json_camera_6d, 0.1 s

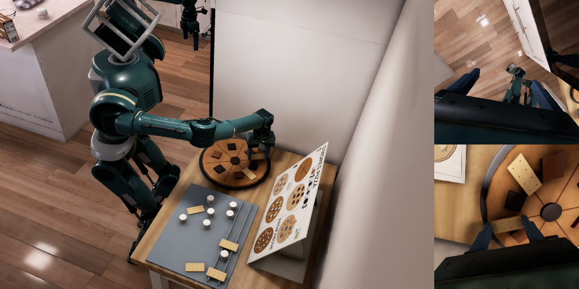R 173 48 1577, -3 71 70, -99 7 -12, 62. L -128 -498 1807, -2 71 70, 45 63 -63, 110. Base. Camera 1176, 3 -71 -70
{"right": {"position": [0.173, 0.048, 1.577], "rotation": [0.137, 0.696, -0.705, -0.990, 0.072, -0.121], "gripper": 0.062}, "left": {"position": [-0.128, -0.498, 1.807], "rotation": [0.892, -0.302, 0.335, 0.451, 0.633, -0.630], "gripper": 0.110}, "base": [0.000, 0.000, 0.000]}

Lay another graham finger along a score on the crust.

{"right": {"position": [0.172, 0.055, 1.585], "rotation": [0.128, 0.696, -0.706, -0.991, 0.066, -0.115], "gripper": 0.061}, "left": {"position": [-0.128, -0.498, 1.807], "rotation": [0.892, -0.302, 0.335, 0.451, 0.633, -0.629], "gripper": 0.110}, "base": [0.000, 0.000, 0.000]}
